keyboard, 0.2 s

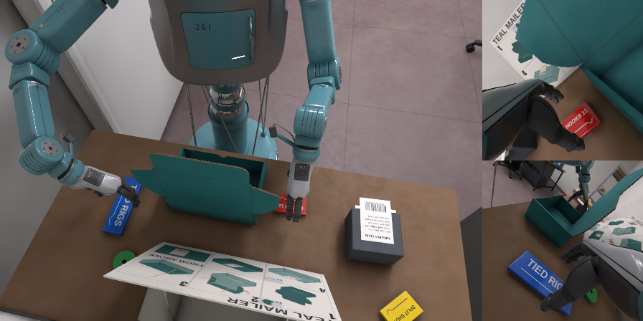R -351 816 396, 0 100 0, 98 0 -21, 89, tips 15 -5 124, 21 98 125, 4 99 125. L 115 820 386, 0 100 0, 13 0 99, 88, tips 16 5 124, 21 -99 125, 4 -99 125. Base. Camera 878, -2 85 53, 100 3 0

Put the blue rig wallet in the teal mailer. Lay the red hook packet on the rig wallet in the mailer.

R> d3 f19 w1 x21 thumb 0 10 0 index 0 -10 0 middle 0 -9 0 L> d1 f25 x22 thumb 0 -10 0 index 0 10 0 middle 0 10 0
